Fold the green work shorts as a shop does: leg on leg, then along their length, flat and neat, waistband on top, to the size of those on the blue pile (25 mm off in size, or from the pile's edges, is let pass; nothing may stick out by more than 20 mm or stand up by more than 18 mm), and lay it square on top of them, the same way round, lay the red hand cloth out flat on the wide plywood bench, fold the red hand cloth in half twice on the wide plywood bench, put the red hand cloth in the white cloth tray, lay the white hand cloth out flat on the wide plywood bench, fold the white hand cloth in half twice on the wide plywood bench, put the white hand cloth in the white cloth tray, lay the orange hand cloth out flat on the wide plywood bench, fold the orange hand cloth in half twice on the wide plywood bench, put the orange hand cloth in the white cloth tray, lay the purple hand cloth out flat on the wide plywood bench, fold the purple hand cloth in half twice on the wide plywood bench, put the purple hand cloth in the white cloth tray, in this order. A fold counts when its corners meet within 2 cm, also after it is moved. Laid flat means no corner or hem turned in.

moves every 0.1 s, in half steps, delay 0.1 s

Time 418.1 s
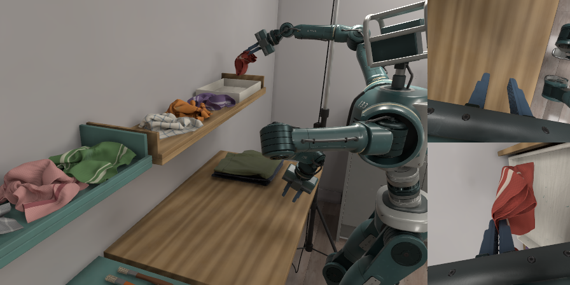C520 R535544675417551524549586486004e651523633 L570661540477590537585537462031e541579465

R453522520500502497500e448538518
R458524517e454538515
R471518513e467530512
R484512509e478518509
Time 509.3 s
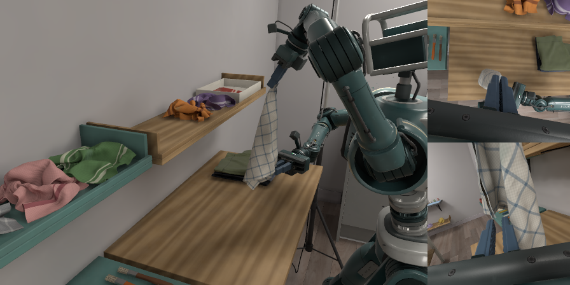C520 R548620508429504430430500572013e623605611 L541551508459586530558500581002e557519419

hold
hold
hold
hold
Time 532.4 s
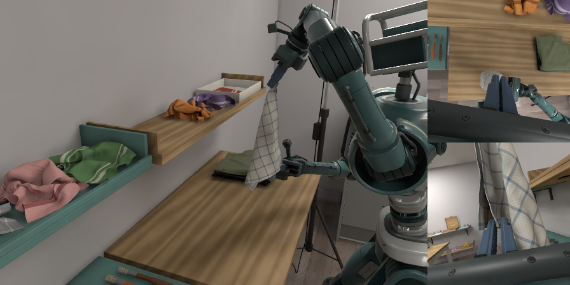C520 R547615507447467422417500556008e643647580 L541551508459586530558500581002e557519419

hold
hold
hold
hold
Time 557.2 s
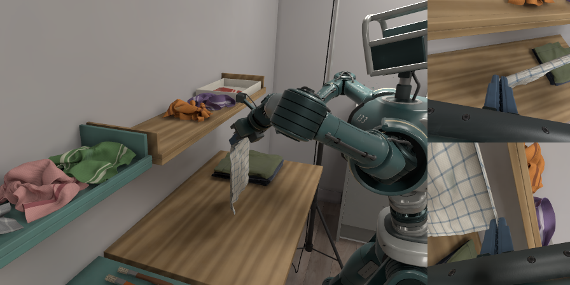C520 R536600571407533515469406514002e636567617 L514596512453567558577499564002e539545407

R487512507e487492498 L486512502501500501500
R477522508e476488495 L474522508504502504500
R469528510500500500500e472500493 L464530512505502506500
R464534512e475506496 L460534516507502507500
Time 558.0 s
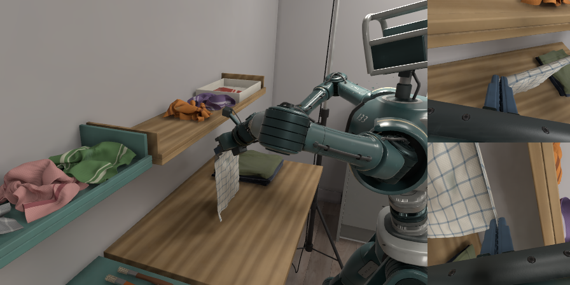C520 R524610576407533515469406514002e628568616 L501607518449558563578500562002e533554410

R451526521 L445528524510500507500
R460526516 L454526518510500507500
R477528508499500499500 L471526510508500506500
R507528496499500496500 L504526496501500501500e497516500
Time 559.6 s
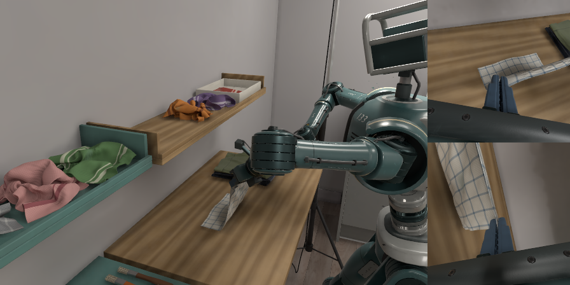C520 R541638568414550511452415521002e628578617 L516634511455570556579501562002e529566412

R539542483496500493500 L537542484493500493500
R539542483497500491500 L539542483493502493500e497512508
R539542483497500491500 L539542483492502494500e495514510
R539540483497500494500 L537540484492502494500e496530501
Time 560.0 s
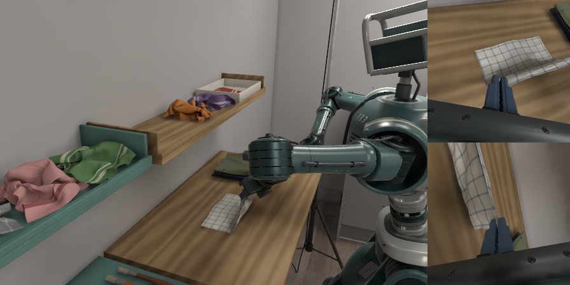C520 R549647564417556510448418523002e628583617 L525644507459575552579500561002e528570413

R537540484497500494500e508532500 L537540484492502494500e494540497
R539542483496500493500 L537542481492502494500
R539542483496500493500 L536542483493502496500
R537540484497500494500 L537542484492502494500
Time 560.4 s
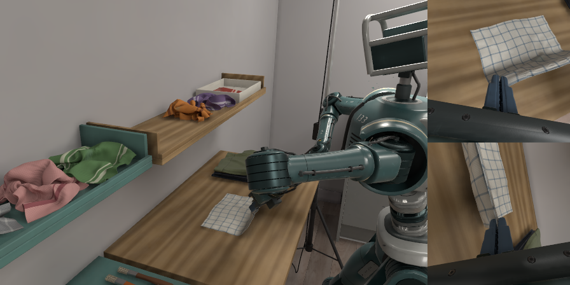C520 R558656560420560508444421526002e630590617 L533653503463580548580500560002e527578413

R539542483497500494500 L539542483492502494500
R539540483499500493500 L537542484492502494500
R539538483497500491500 L536542483492500494500
R537540481496500493500 L536542483492500494500e503542503
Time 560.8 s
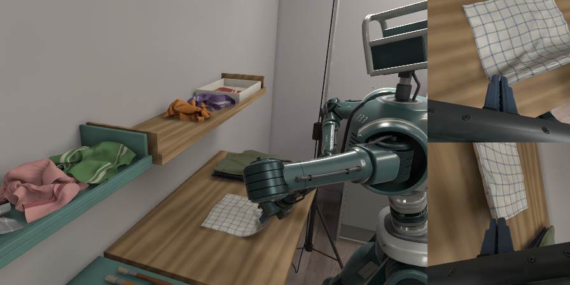C520 R566665556423564507440425527002e630596616 L541662500468584543581500559002e527584416

R537538481496500493500 L537542484492500494500
R537536484496500493500 L536540483492500494500
R536532486497500491500 L534538484492500494500
R526524490 L526528490493500496500
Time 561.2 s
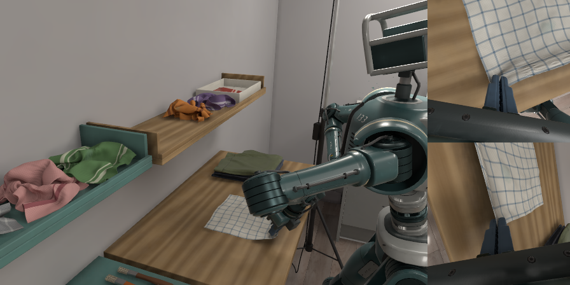C520 R575673552427568505436429529002e630601614 L549671496472588538581500559002e527592417

R516516493499500496500 L516518493
R507508496 L507508496
hold
hold
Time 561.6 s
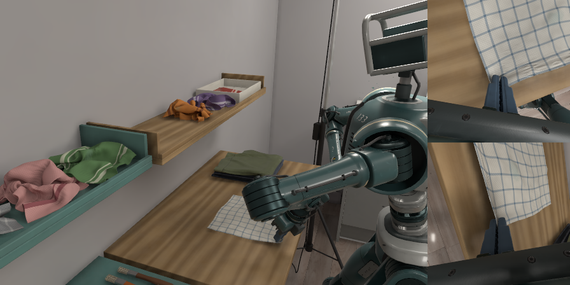C520 R578676551429570505434431530002e630604613 L552675495473589536581501559002e528596419

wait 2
R501500501 L500504500
R504502502500500503500 L501506501
L504508502501500499500
R504502502500498503507 L503506500501498499510
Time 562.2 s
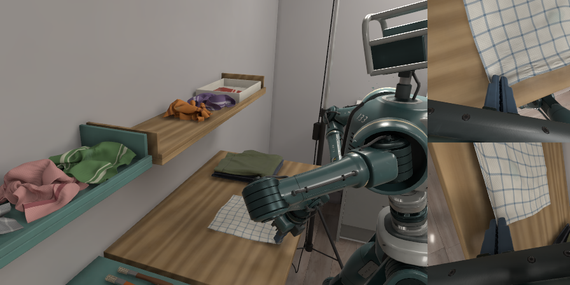C520 R578676551428569505435430530002e631604614 L553676495473589536581500559002e528597419

L500502500500498500509
R503498500500500500505 L501498501500500500511
R501496501
R501498501500500500500 L500496500
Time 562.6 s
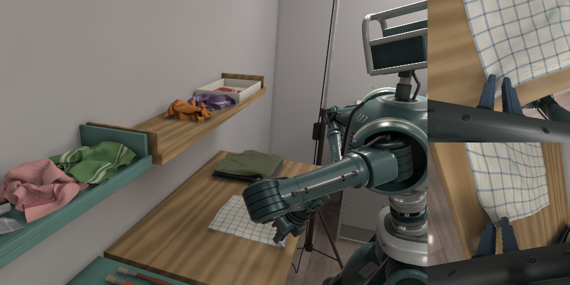C520 R579676551427568504436429529011e632604614 L553676495473589536580500560016e528597419

R500498500
hold
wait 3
R503500506 L501496499
R508498512500500500503 L500492497499500499503e496486501
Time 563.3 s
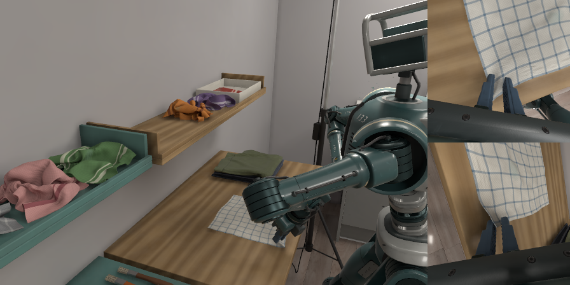C520 R579676551427568504436429529011e632604614 L553675495473589536580500560016e528597419

R515498522499500499500 L499484496499502499500
R519498529499500496503e555480515 L500478494500504500503
R517496530499500496500e558480512 L500478494499504501500
R516496526497502497500 L500480494497504500500
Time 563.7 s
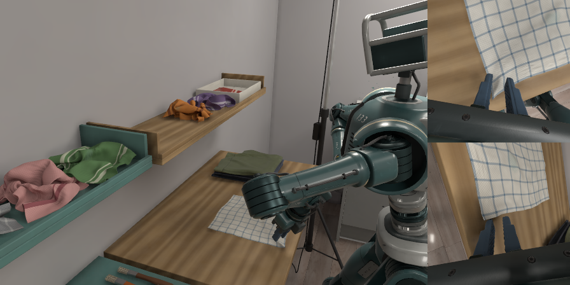C520 R581675556428569504435430529015e640600616 L553672494474589536581500559022e528594418

R508494517490510495500 L499484496499506499500
R503494509483520494503 L499486499499508499500
R501492507479526495500 L497488500497510500500
R500492508476530495500 L494488500497512500504
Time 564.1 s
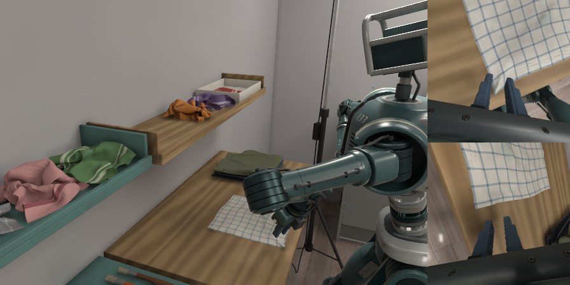C520 R584674560431572504435435540018e646597617 L553668493476590536584500555022e527590416

R497490508476530495500 L494490500499512499500
R494490508478528494503 L494490500499512499500e502484487
R493490507478528494500 L493490501497512500500e500486489
R491488508476530495500 L491490503497512500500
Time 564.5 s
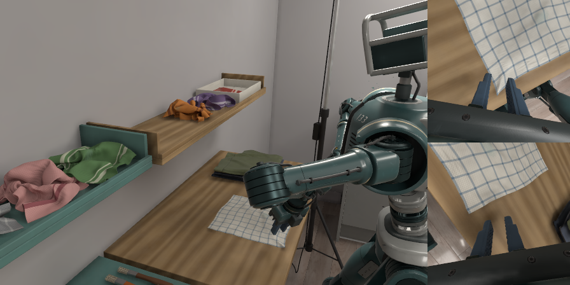C520 R583672561435576506444447564021e648596618 L552666493480591537588500547026e527586414

R490486510476530495500 L491490503497512500500
R488486508478528494503 L490490501497512500503
R488488508478528494500 L489492502497512497500
R488488508476530495500 L489494502497510497500
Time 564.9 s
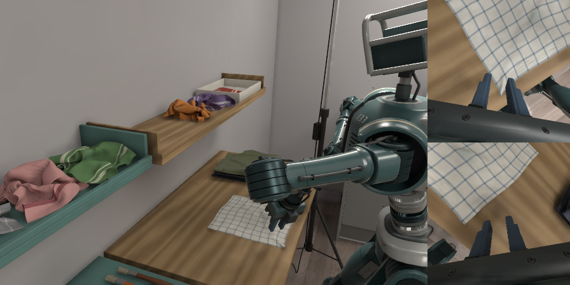C520 R581669563440580506459463583024e649594618 L550664494484592537592501538029e528582413

R487488509476530495500 L490494504497510500500
R486488508478528494503 L490494504497512500500
R486486508478528494500 L487494504497512500500
R486488508476530495500 L487494504499512499504
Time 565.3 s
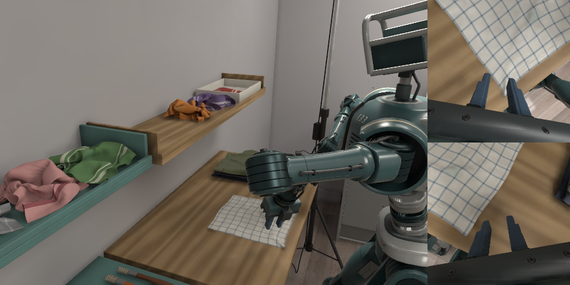C520 R578666565445583504478481596027e649592618 L547662495488593536595501530029e527578413

R486490508476530495500 L489494505499512499500
R486490508478528494504 L487496504497512500500e501496501
R486492505479528495500 L489498505497512500500e500500500
R487494504477530496500 L490498504499512499500e501500499
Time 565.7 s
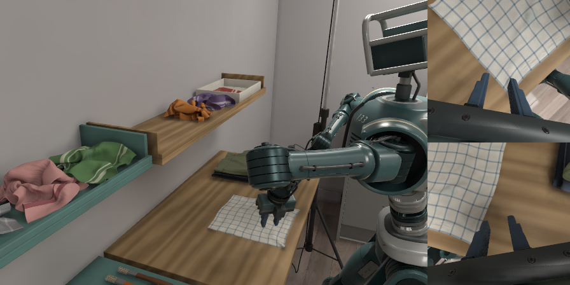C520 R575664567449586501500499600031e649590619 L545661496492593535598501521033e528575413

R489496505476530495500 L489498505499512499500
R489498505478528494500 L489498505497510500503
R487498507479530492500 L490498504497510500500
R489500505483532491503 L490500504500512500500
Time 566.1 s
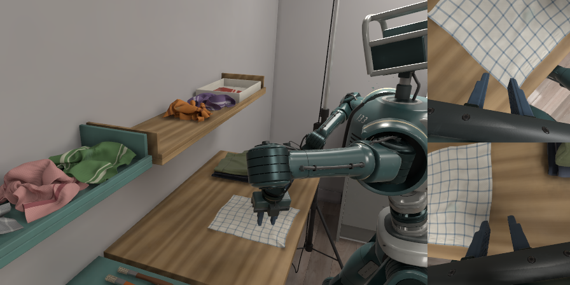C520 R572663568453588497523516596031e649590619 L542661497496594534599500513033e528574414

R490500504486532491500e477496499 L490500504499512501500
R489500502486532488500 L491500505497510500500
R489502502486532488500 L491502505497510500500
R490502501486534488500 L490502504499512501500
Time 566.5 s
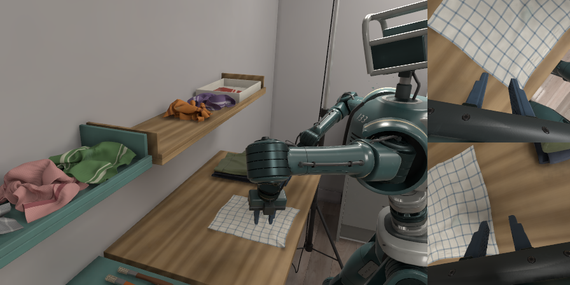C520 R570663569459591497547525585034e645589619 L540661498498594533600500504036e527573415

R490500501488534490500 L490502504499512501500
R489502500488532490500 L490502504497510500500e498504504
R489502500486532488500 L491502505497510500500
R487502498486534488503 L490502507500512500500
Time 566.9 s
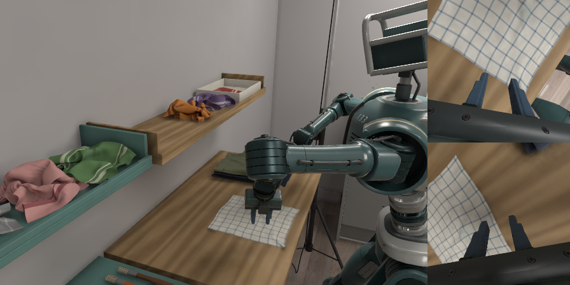C520 R567663569466594497569527567034e640590618 L538661499501595531600501495036e527572417

R487502498486534488500 L490502507500512500500
R489502497486532488500 L491504505497510500503
R487502498488532490500 L491504505497512500500
R487502495488534490500 L489504505499512501500
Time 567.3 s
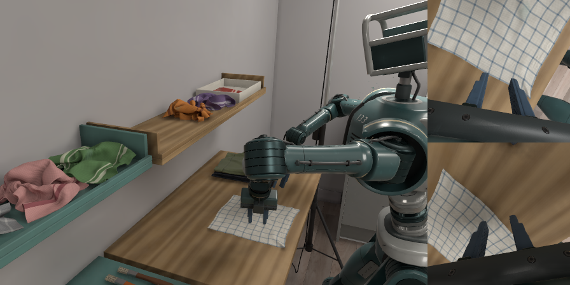C520 R564664569473596495586526544037e635591617 L536662500504595530599500487037e526573419

R486502494486534488500 L489506505499510501500
R486502494486532488500 L490506507497510500500
R487504495488532490500 L490506507497512500500
R486504494488534490500 L490506507499512501500
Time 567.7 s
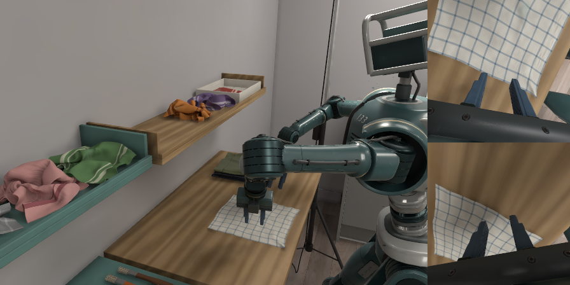C520 R562664568480598491596521518037e631593616 L533663501506596528598500478039e526573421

R485504492486534488500e482502495 L490506507500510500500
R485504492485534490500e480500494 L490508507500512500500
R485504492485532490500 L490508507499512501500
R486504491486532488500 L490508507497510500500
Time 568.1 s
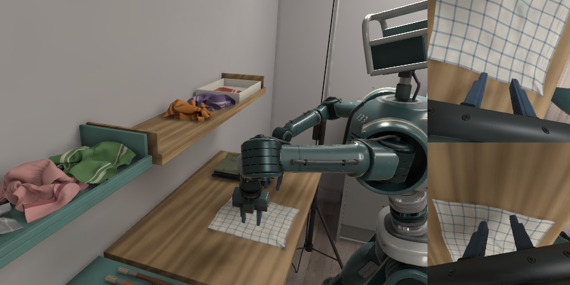C520 R558665566485598485599513490037e627594615 L531664503508596527595500469039e525574423

R486504491488532490500 L490508507497510500500
R486506491489530491503 L491508508499510501500
R490504493490522493500 L494506505499508501500
R493502496495514494500 L496504501
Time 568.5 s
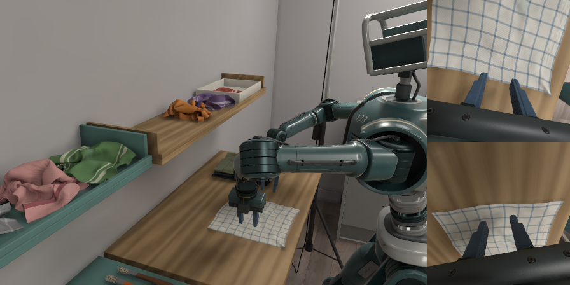C520 R555666564489597479594503465039e624596614 L529666504510597524592500461039e525576426

L499502501500502500500
hold
hold
hold
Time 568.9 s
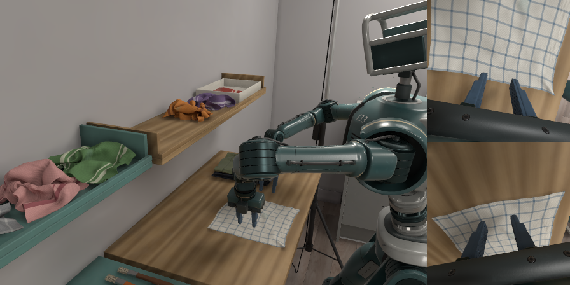C520 R554667564490597477591500459040e623596613 L529667505510597523591500459039e524576427

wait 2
R499508499 L500508500
R497516497 L499516501
R496524496499500501500 L500524503
R496528496 L501528504
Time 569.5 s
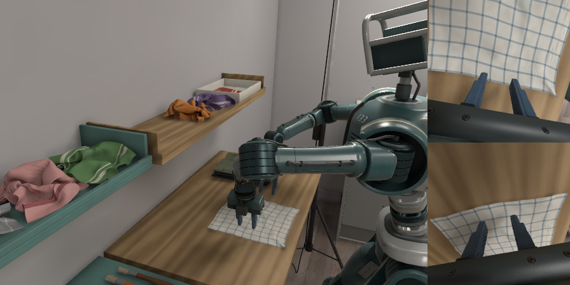C520 R554669563490597477591500460040e622597613 L528669505510597523591500459039e524577427

R496532496 L503532506
R496532496 L500530506
R497524497 L500524503
R497516497 L500516503e500506508
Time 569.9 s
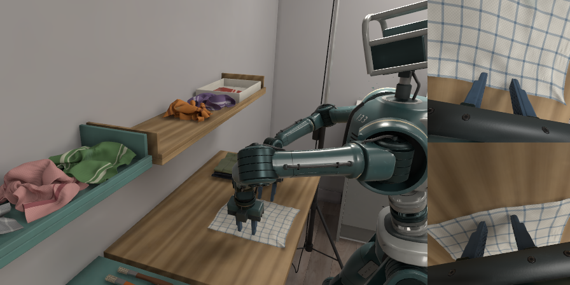C520 R553676563489597476591500459040e621601612 L529676506510597523591500459039e524581430

R499510499 L501510501e500502506
Le500500503
hold
hold
R500500500
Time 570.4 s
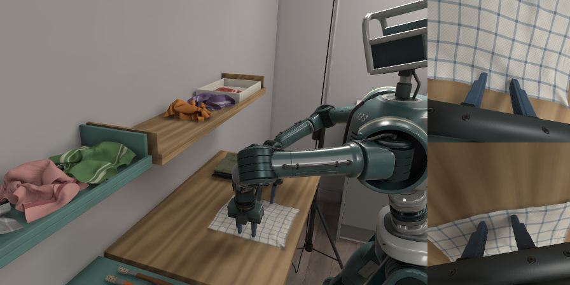C520 R553677562489597476591500460040e620601611 L529678506510597523591500459039e524582431

R499502499 L500502500
R499506499 L500506503
R499506499 L500506503
R500504497500500500489 L501504501500500500491
R501504499
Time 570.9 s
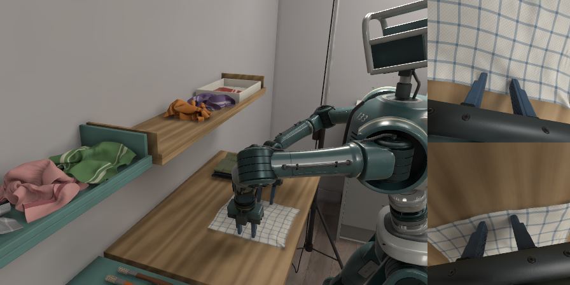C520 R552678562489597476591501459039e620602610 L529678507510597523591500459037e524583432

R500506500 L500502500
R500506500 L500504500
L500506500
L500508500
hold
hold
R500508500 L500506500
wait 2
R500506500
hold
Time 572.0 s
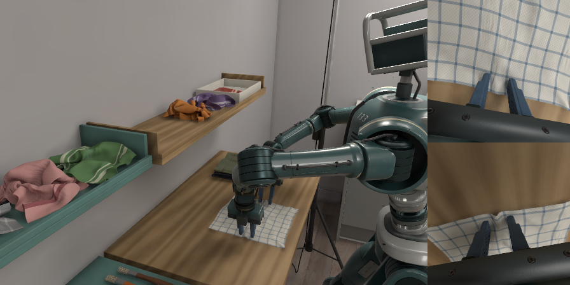C520 R552678562489597476591501459030e620602610 L529679507510597524591500459030e524583432

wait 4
R500508500
L501508501
R500506500
L500506500
hold
R500508500500500500492 L500506500500500500491
hold
R500506500 L500508500
R500506500500500500497
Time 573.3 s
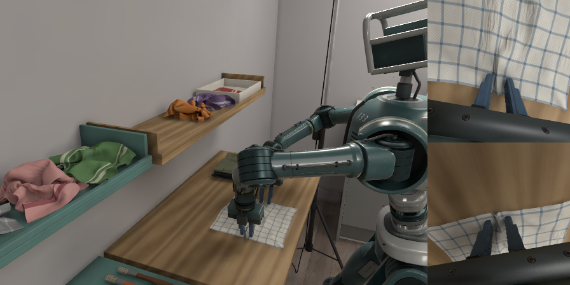C520 R552678562489597476591501459022e620602610 L529679507510597524591501459021e524583432

hold
R500508500
R500508500499500499493 L500506500499500499491
hold
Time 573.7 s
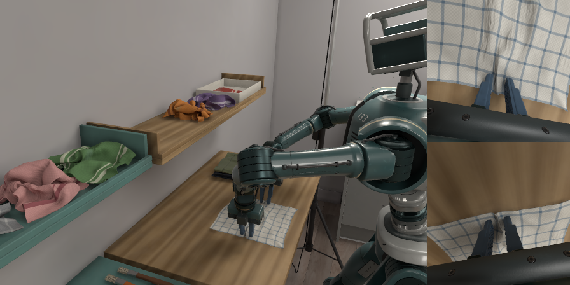C520 R552678562489596476591501459015e620602610 L529679507510597524591500459020e524583432

hold
L501508499
R501506501500500500494 L501508499501500499494
R501506501500500500494 L501508499501500499494
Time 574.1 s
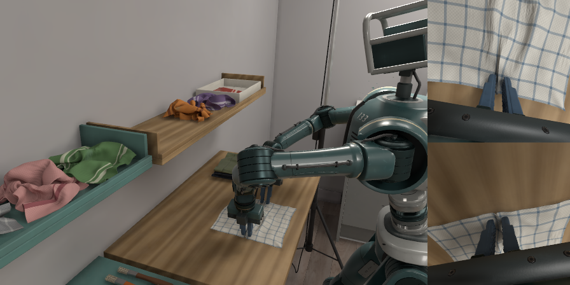C520 R552678562489596476591500459009e620602610 L529679507510597523591500459008e524583433

R500508500500500500495
L503508497499500499495
hold
hold
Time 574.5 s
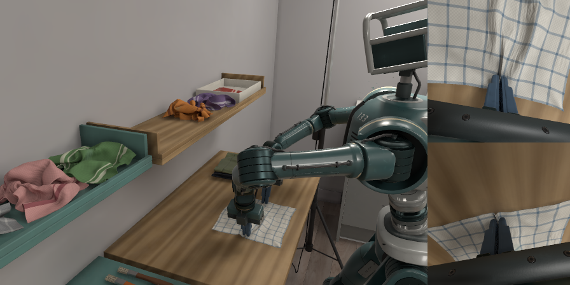C520 R552678562489596476591501460002e620602610 L529679507510596524591500459002e524583432

hold
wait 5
R501500499 L501502499499500501500
R500492500501502501500 L501492499
R499476501 L500476500500500503500
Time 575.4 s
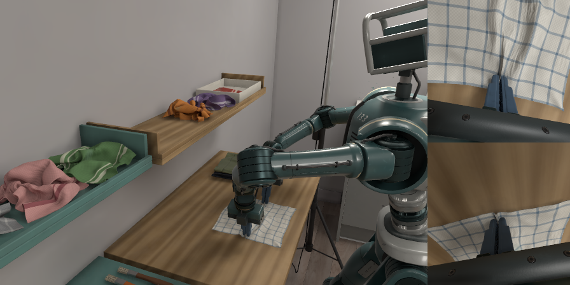C520 R552678562489596476591500459002e620602610 L529678507510597524591501459002e524583432

R499460501503500503500 L497460500
R499454501503500503500 L497454500501500504500
R499456501503500503500 L497456500501500504500
R497458500503500503500 L497458503501500504500
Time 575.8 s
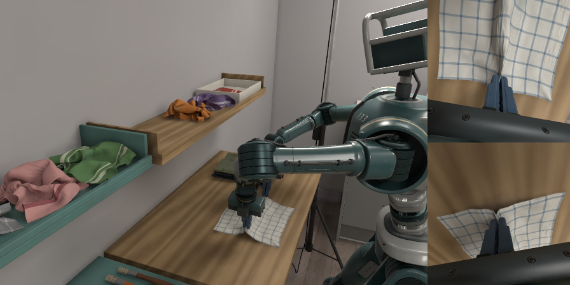C520 R552670562486597478591503459002e621599612 L528670507507597524591503460002e524579430

R496456501501500504500 L496456504501500504500
R490456504503500506500 L490456504503500506500
R486456505503500506500 L486456505503500506500
R481458509503500506500 L480456508503500506500
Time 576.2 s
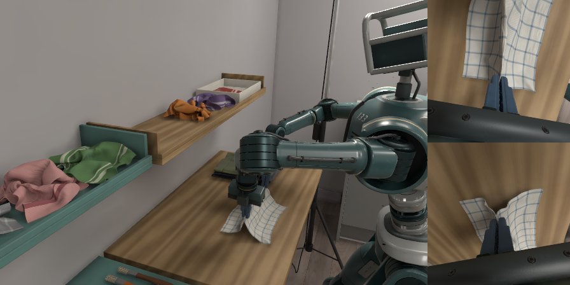C520 R551660562483596480591508459002e622595613 L527660508503596526591508460002e525573427

R476458512503500506500 L477458511503500506500
R473462512503500506500 L474462513503500506500
R471466510503500506500 L471468513503500506500
R468472513504500507500 L468472513504500507500
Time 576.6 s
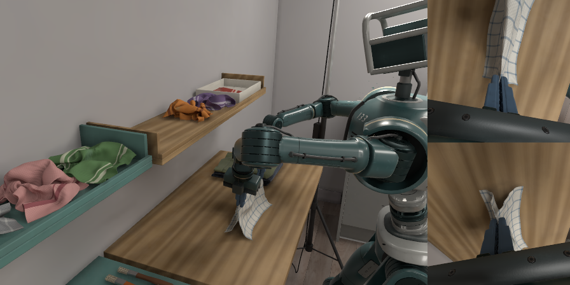C520 R545651565479596482590512459002e621592613 L522651510500596528591512460002e525569426

R466476516504500507500 L467476514504500507500
R464480517503500509500 L464480517503500509500e501488513
R463484516503500509500e486490497 L463484519503500509500e501488516
R471490513503500506500 L471490513503500506500
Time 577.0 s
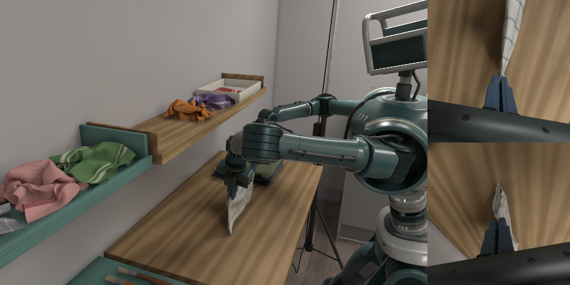C520 R538646568473595484590518460002e618590613 L514646514494595530590518460002e525567427

R481494509 L480494508
R491498503501500501500 L490498504501500501500
L499500501
R500500500
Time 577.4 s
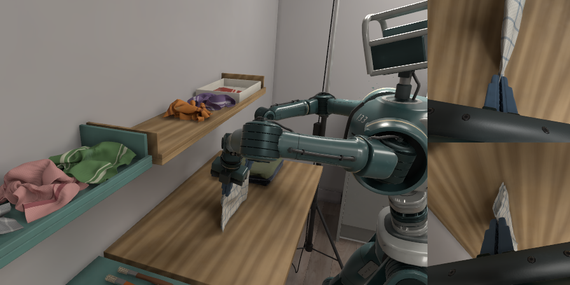C520 R534645570472595485589520460002e616589612 L510645515492595531589520460002e525566429

hold
hold
hold
hold
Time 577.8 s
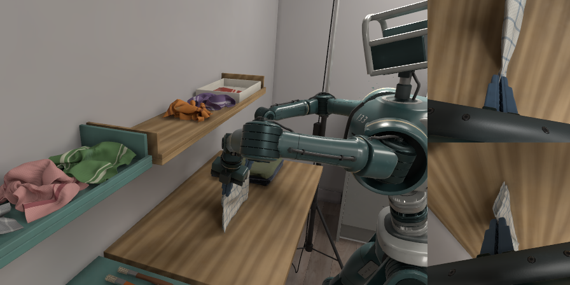C520 R534645570472595485589521460002e616589612 L510645515492595531589520460002e525566429

hold
hold
hold
hold
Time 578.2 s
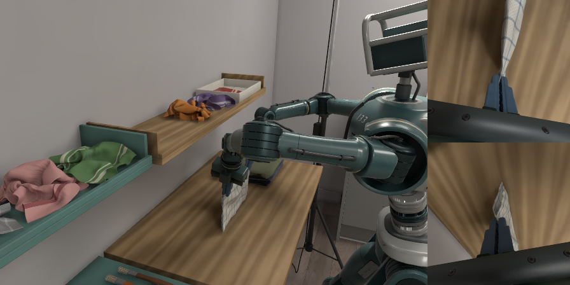C520 R534645570472595485589521460002e616589612 L510645515492595531589520460002e525566429

hold
hold
hold
hold
